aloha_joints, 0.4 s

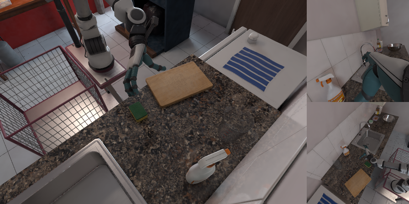R joints 111 3 27 111 95 -38 -25, 217 -715 343, 5 -78 -62, -95 -23 21, 96, tips 15 -36 106, 21 130 107, 4 131 108, -13 131 104. Camera -20 -1014 801, 34 43 -83, 75 -66 -4
[1.937, 0.048, 0.473, 1.939, 1.652, -0.668, -0.435, 1.00, 0.015, -0.036, 0.106, 0.021, 0.130, 0.107, 0.004, 0.131, 0.108, -0.013, 0.131, 0.104]

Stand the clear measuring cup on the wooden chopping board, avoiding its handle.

[1.888, 0.248, 0.600, 1.766, 1.712, -0.783, -0.519, 1.00, 0.015, -0.036, 0.106, 0.021, 0.130, 0.107, 0.004, 0.131, 0.108, -0.013, 0.130, 0.104]
